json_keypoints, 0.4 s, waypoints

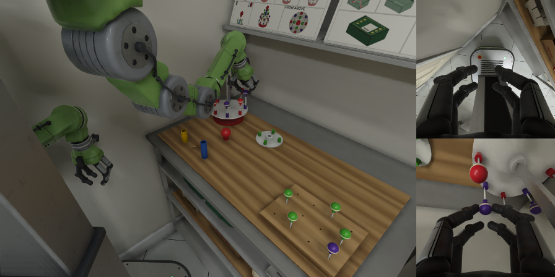R 659 -490 157, 36 -28 -89, 61 79 0, 19, tips 18 -17 146, 18 18 146, -18 11 144, -18 -11 144. L 241 69 25, 0 0 -100, 0 -100 0, 29, tips 18 23 147, 18 -22 146, -18 -22 146, -18 23 146. Base. Camera -320 -386 619, 80 7 -60, 5 -100 -6
{"right": {"points": [616.4, -456.8, 263.6, 647.3, -506.0, 156.8, 671.4, -475.0, 156.7], "thumb": [18.4, -17.2, 146.3], "index": [18.4, 18.1, 146.3], "middle": [-18.4, 10.8, 144.4], "ring": [-18.4, -11.0, 144.4]}, "left": {"points": [241.6, 69.1, 145.0, 241.5, 44.8, 24.9, 241.5, 94.0, 25.0], "thumb": [18.4, 22.8, 146.6], "index": [18.4, -22.5, 146.3], "middle": [-18.4, -22.5, 146.3], "ring": [-18.4, 22.5, 146.3]}, "base": [0.0, 0.0, 0.000]}

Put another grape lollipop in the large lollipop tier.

{"right": {"points": [620.6, -451.3, 252.9, 653.5, -497.9, 146.6, 668.7, -478.3, 145.6], "thumb": [18.4, -12.7, 144.9], "index": [18.4, 11.5, 144.2], "middle": [-18.4, 11.1, 144.5], "ring": [-18.4, -11.4, 144.5]}, "left": {"points": [241.5, 69.2, 144.9, 241.5, 44.8, 24.9, 241.6, 94.1, 25.0], "thumb": [18.4, 23.4, 146.9], "index": [18.4, -22.6, 147.0], "middle": [-18.4, -22.6, 147.0], "ring": [-18.4, 22.6, 147.0]}}
